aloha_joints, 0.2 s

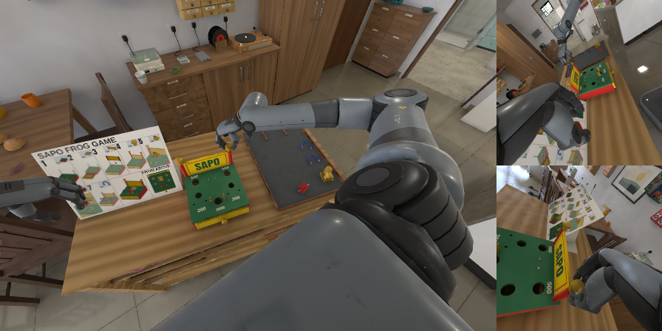R joints 38 75 -57 111 74 -38 1, 567 -240 1054, 0 0 -100, 73 68 -1, 21, tips 16 25 123, 25 64 124, 6 62 125, -13 41 58. L joints 31 75 -26 110 109 -71 -48, 516 256 1158, -2 0 -100, -17 98 0, 35, tips 17 -21 123, 26 -72 125, 6 -73 124, -15 -73 121. Torso joints 852. Base. Head -33 54. Camera 112 -40 1597, 49 -32 -81, -55 -84 0
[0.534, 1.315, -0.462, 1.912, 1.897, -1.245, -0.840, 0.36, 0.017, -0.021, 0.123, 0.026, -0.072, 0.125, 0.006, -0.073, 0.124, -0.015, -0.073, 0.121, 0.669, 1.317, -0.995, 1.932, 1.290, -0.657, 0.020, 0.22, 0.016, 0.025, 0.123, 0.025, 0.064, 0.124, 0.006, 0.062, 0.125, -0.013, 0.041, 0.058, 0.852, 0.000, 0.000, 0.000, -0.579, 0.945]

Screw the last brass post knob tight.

[0.528, 1.319, -0.459, 1.916, 1.899, -1.241, -0.842, 0.36, 0.017, -0.021, 0.123, 0.026, -0.072, 0.125, 0.006, -0.073, 0.124, -0.015, -0.072, 0.121, 0.558, 1.297, -0.955, 2.013, 0.831, -0.721, 0.628, 0.07, 0.018, 0.038, 0.120, 0.024, 0.057, 0.122, 0.006, 0.054, 0.121, -0.013, 0.041, 0.057, 0.852, 0.000, 0.000, 0.000, -0.578, 0.945]
